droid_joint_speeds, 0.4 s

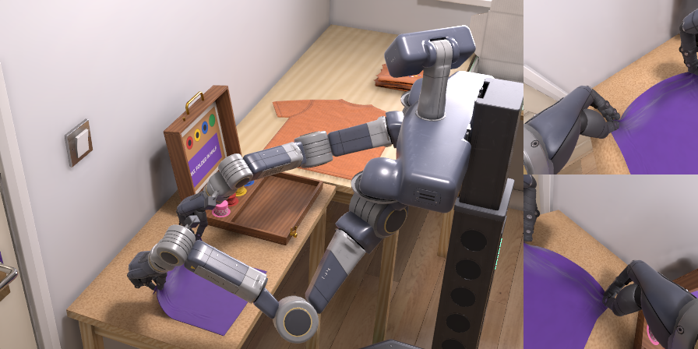R joints -21 72 -61 53 27 -79 62, 568 191 835, 0 7 -100, 100 9 0, 0, tips 15 35 124, 18 44 123, 5 47 125, -10 43 56, -22 42 51. L joints 59 55 -45 76 58 -81 -8, 563 388 835, -2 -21 -98, -100 8 0, 0, tips 15 -36 125, 25 -49 125, 7 -50 125, -10 -42 56, -22 -41 51. Torso joints 455. Base. Camera -210 1527 2030, 33 -77 -55, -92 -40 0

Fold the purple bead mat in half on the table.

[0.04, -0.01, -0.02, 0.23, 0.00, -0.16, 0.09, 1.00, 0.000, 0.000, 0.000, 0.000, 0.000, 0.000, 0.000, 0.000, 0.000, 0.000, 0.000, 0.000, 0.000, 0.000, 0.000, 0.11, -0.04, 0.01, 0.19, 0.01, -0.12, 0.04, 1.00, 0.000, 0.000, 0.000, 0.000, 0.000, 0.000, 0.000, 0.000, 0.000, 0.000, 0.000, 0.000, 0.000, 0.000, 0.000, 0.001, 0.000, 0.000, 0.000]
